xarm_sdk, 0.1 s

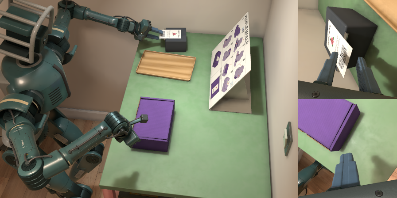R 472 -191 182, 17 43 -89, 66 -72 -22, 0. L 457 585 81, 80 34 -49, -50 -4 -86, 33. Base. Camera 713 -1127 1391, -13 68 -72, 99 15 -3
right.set_servo_cartesian([472.0, -190.7, 182.0, -166.0, -24.1, 37.0])
right.set_gripper_position(0)
left.set_servo_cartesian([457.0, 584.7, 80.8, -119.4, 8.0, -71.4])
left.set_gripper_position(259)
base.move(0.0, 0.0, 0.0)

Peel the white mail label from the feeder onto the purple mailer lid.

right.set_servo_cartesian([471.9, -190.8, 182.0, -166.0, -24.1, 37.0])
left.set_servo_cartesian([459.9, 585.8, 81.8, -119.4, 8.1, -71.4])
left.set_gripper_position(212)
base.move(-0.1, 0.0, 0.0)
